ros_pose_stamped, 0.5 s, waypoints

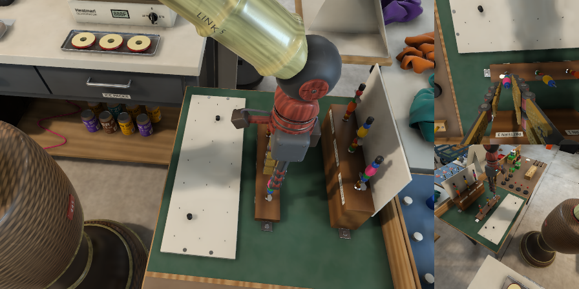R 675 -82 119, 0 0 -100, 26 97 0, 22. Camera 514 -365 665, 9 57 -82, 99 -16 -1
pose: {position: {x: 0.6751, y: -0.0822, z: 0.1192}, orientation: {x: 0.131, y: 0.991, z: -0.001, w: 0.000}}
gripper: {position: 0.0223}

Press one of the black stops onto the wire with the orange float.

pose: {position: {x: 0.6497, y: -0.0757, z: 0.1212}, orientation: {x: 0.131, y: 0.991, z: -0.001, w: 0.001}}
